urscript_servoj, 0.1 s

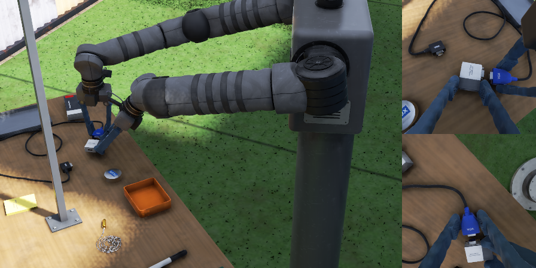R joints 70 13 -75 44 -141 100 91, 684 -160 35, 0 0 -100, -100 4 0, 32. L joints 81 -1 -115 73 -154 70 76, 652 -85 40, 61 -3 -79, -5 -100 0, 40. Camera 120 1527 1186, 12 -82 -56, -99 -13 -3
servoj([1.2198, 0.2305, -1.3139, 0.7669, -2.4672, 1.7369, 1.5957]) # right
rq_move(189) # right
servoj([1.4161, -0.0252, -2.0133, 1.2680, -2.6869, 1.2239, 1.3224]) # left
rq_move(172) # left

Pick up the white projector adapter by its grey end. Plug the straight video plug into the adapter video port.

servoj([1.2273, 0.2040, -1.3197, 0.7373, -2.4720, 1.7400, 1.6027]) # right
rq_move(255) # right
servoj([1.4163, -0.0246, -2.0133, 1.2692, -2.6876, 1.2240, 1.3231]) # left
rq_move(193) # left
